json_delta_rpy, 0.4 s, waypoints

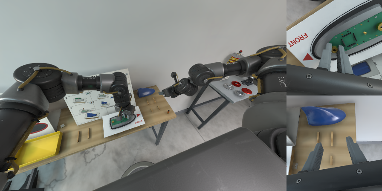R 512 -308 146, 65 14 -74, 21 -98 0, 50. L 454 -27 62, 0 0 -100, 66 75 0, 13. Base. Camera 124 -26 623, 63 -22 -75, -32 -95 0

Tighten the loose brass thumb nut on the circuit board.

{"right": {"position": {"x": 0.1, "y": -0.2, "z": -0.1}}, "left": {"position": {"x": 0.2, "y": -0.1, "z": -1.1}, "rotation": {"roll": 0.0, "pitch": 0.0, "yaw": -52.5}, "grip": 0.09}, "base": {"forward": 0.1, "left": 0.0, "turn_left": 0.0}}
